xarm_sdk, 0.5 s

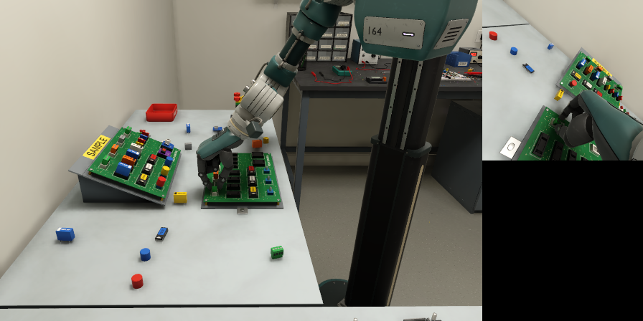R 440 -175 39, -1 0 -100, 76 -65 0, 0, tips 15 37 123, 16 57 124, 7 45 63, -11 43 56, -22 42 51. Base. Camera 876 419 456, -59 -68 -44, -76 65 1
arm.set_servo_cartesian([440.2, -174.5, 38.9, -179.9, 0.3, 49.5])
arm.set_gripper_position(0)
arm.move_thumb(15.2, 37.1, 123.0)
arm.move_index(16.3, 57.0, 124.2)
arm.move_middle(6.6, 45.0, 63.2)
arm.move_ring(-10.5, 42.7, 56.0)
arm.move_little(-21.8, 42.1, 50.8)
base.move(0.0, 0.0, 0.0)

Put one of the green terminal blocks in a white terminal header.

arm.set_servo_cartesian([442.2, -175.7, 48.4, -180.0, 0.2, 49.5])
arm.set_gripper_position(33)
arm.move_thumb(15.1, 33.7, 122.7)
arm.move_index(16.1, 60.9, 124.5)
arm.move_middle(6.6, 45.0, 63.0)
arm.move_ring(-10.8, 42.8, 55.9)
arm.move_little(-21.4, 41.6, 50.9)
